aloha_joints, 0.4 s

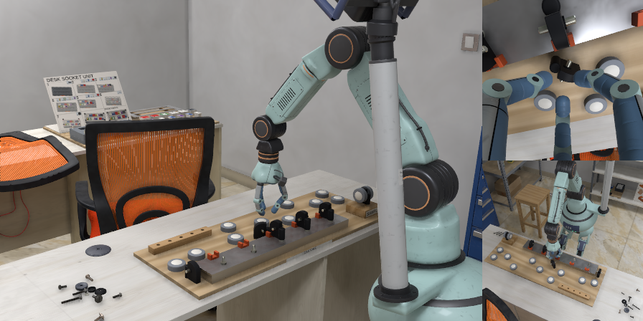R joints -5 21 109 -1 39 -38, 438 41 113, 0 0 -100, 73 68 0, 27, tips 0 -21 146, 19 11 147, -18 11 147. Torso joints 214. Base. Camera -651 1129 748, 71 -64 -30, -67 -75 2
[-0.087, 0.370, 1.908, -0.016, 0.685, -0.655, 0.19, 0.000, -0.021, 0.146, 0.019, 0.011, 0.147, -0.018, 0.011, 0.147, 0.214, 0.000, 0.000, 0.000]

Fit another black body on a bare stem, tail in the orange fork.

[-0.081, 0.433, 1.868, -0.021, 0.664, -0.813, 0.19, 0.000, -0.021, 0.146, 0.019, 0.011, 0.147, -0.019, 0.012, 0.147, 0.214, 0.000, 0.000, 0.000]
